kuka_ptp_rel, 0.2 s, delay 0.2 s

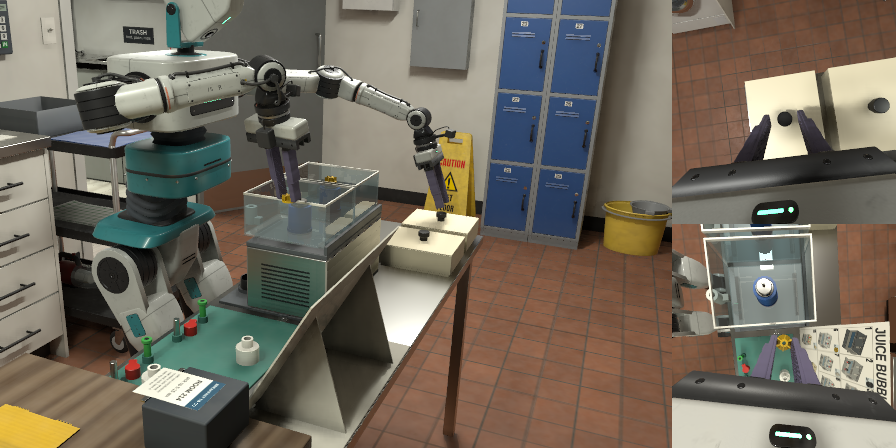R joints 101 58 -88 104 106 -87 -29, 460 -226 300, 7 25 -97, 97 -24 1, 26. L joints 89 51 -110 55 102 -52 1, 635 480 118, 34 -1 -94, -2 -100 0, 50. Torso joints 361. Base. Camera 1041 -1440 687, -34 88 -32, 93 37 3

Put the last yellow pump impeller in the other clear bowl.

R: PTP_REL {A1 2.27, A2 -5.52, A3 -0.76, A4 4.44, A5 -3.93, A6 -0.08, A7 29.02}
R: GRIP(14.9)
